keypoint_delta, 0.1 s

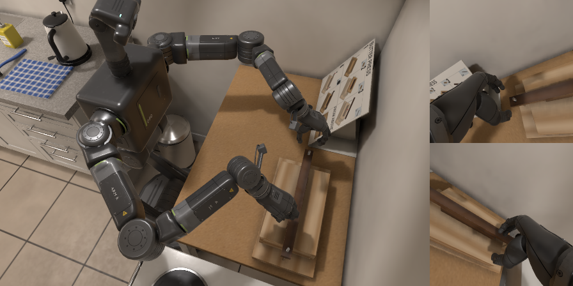R 135 861 358, 1 100 2, 92 -1 -39, 50, tips 14 14 124, 23 79 125, 6 80 125, -10 41 61, -22 40 56. L 276 854 604, -1 100 -5, -100 -1 10, 51, tips 15 -14 124, 24 -80 125, 6 -80 125, -10 -40 62, -22 -40 56. Base. Camera 1045, -5 81 58, 100 6 0

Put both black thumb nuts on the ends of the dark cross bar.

R476500534495500505502501497t500500500i500500500m500500500r500499504l501500504 L514522550496500488506501513t500500500i500500500m500500500r500500502l501501504 B500500500
